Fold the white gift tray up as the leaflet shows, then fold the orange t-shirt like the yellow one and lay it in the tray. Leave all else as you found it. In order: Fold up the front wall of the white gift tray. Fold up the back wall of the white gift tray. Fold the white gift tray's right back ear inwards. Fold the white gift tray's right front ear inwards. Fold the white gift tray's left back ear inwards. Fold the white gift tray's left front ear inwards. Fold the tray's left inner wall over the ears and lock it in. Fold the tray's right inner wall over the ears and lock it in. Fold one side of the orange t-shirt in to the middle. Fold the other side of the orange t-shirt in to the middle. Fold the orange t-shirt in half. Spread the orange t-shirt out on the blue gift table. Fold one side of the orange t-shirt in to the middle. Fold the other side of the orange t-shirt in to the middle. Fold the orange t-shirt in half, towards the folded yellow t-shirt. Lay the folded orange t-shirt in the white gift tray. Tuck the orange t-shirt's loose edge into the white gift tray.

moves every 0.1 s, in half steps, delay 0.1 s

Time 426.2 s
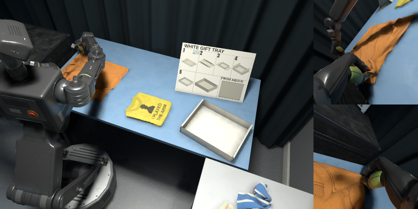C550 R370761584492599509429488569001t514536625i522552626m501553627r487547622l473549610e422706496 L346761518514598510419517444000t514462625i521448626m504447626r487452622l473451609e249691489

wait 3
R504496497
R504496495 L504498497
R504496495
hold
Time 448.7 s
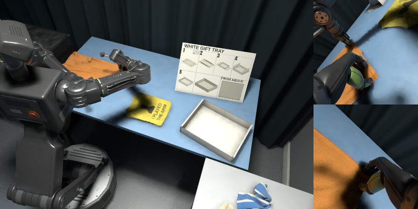C550 R448765547500600500530500596037t515521624i521573625m504573625r488573621l473576609e484697463 L412766487500600500429500430037t515479624i521427625m504427625r488427622l473425609e332705514

R498500499 L498504499
R499500497 L499504497
R499502497 L499504497
L498506499
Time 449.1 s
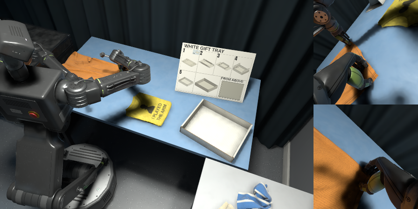C550 R448766547500600500530500596037t515521624i521573625m504573625r488573621l473576609e484697463 L412767487500600500429500430037t515479624i521427625m504427625r488427622l473425609e332706514

R498502499
L496506498
Rt499500501 Li500500501m500500501
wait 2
R499504497 Lt500501500
Li501499500
Rt500506500i500495500m500496500r500496500l500496500 L498506499t500496500i500506500m500505500r500505500l500504500
R498504495 L499506502
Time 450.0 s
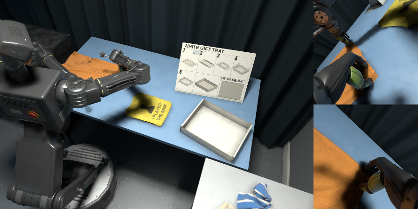C550 R448766547500600500530500596037t515521625i521573625m504573625r488573621l473576609e484697463 L412767487501600500429501430036t515479624i521428626m504428625r488427622l473425609e332706514

R497504492t500506499i500495500m500496500r500495500l500496500 L501506503i500506500m500505500r500505500l500504500
R498504490t501507499i500495500m500496500r500496500l500495500 L501504503t500496500i500506500m500505500r500505500l500504500
R498502490i500495500m500496500r500496500 L501504503t500496500i500506500m500505500r500505500l500505500
R497502492i500495500m500496500r500496500l500495500 L501506503t500496500i500506500m500505500r500505500l500505500
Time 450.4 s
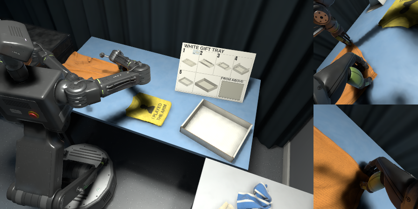C550 R448766546500600500530500596026t515526624i521567625m504568625r488568621l473571609e484697463 L412767488501600500429501430026t515475624i521434626m504434625r488433622l473430609e332706514

R497502492t500503500i500495500m500496500r500496500l500495500 L499506502t500496500i500506500m500505500r500505500l500505500
R497502492t500503500i500495500m500496500r500496500l500495500 L499504502t500496500i500506500m500505500r500505500l500505500
R496502489t500503500i500494500m500496500r500496500l500495500 L501504503t500496500i500506500m500505500r500506500l500505500
R496504489t500503501i500494500m500496501r500496500l500495500 L501506503t500495500i500507500m500505500r500506500l500505500
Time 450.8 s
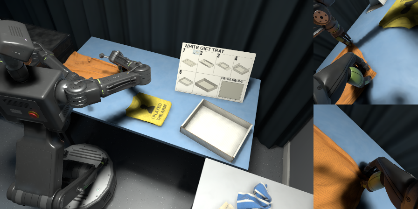C550 R448766545500600500530500596015t515531624i521561626m504562625r488563621l473564609e485697462 L413767489501600500429501430015t515471624i521441626m504440625r488440622l473436609e332705514

R498504490t500503501i500494500m500496501r500496500l500495500 L501506503t500495500i500507499m500505500r500506500l500505500
R498504490t500503500i500494500m500495500r500495500l500495500 L501506503t500495500i500507499m500505500r500506500l500505500
R497504492t500505500i500493499m500494499r500495500l500495500 L500504500t500494500i500506499m500505500r500506500l500506500
R497504492i500493499m500494500r500495500l500495500 L500504500t500493500m500505500r500506500l500506500
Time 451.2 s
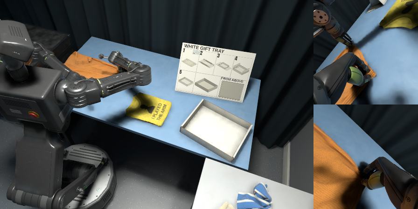C550 R447766544500600501530499596005t515536624i521555626m504557626r488558621l473558609e485697461 L414767490500600500429500430004t515467625i521449626m504447625r488447622l473443610e333705514

Rt500504500i500494498m500495500r500495500l500495500 Lt500497499m500505500l500506500
Rt500506500i499497499m500494500r500495500l500495500 Lt501488497i500505498m500502499l500505500
Rt500502499i499498499m500493499r500495500l500496500 Lt503473490i498512495m500505497
Rt501516494i499490496m500495497r500496500 L497504501t505461482i497518491m501508495
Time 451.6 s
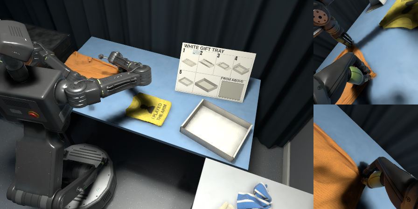C550 R447766543500600501530499596000t515537625i522553626m504552626r488551622l473552610e485697461 L415767490500600500429500430000t514467625i521452625m504451625r488453622l473450610e333705514

Rt503530487i498481493m501492495r500497500 Lt506459480i498520490m501509495
R498504495t505540479i497476489m501489493
Rm501489494
Rt505538480i496477489 L497504501
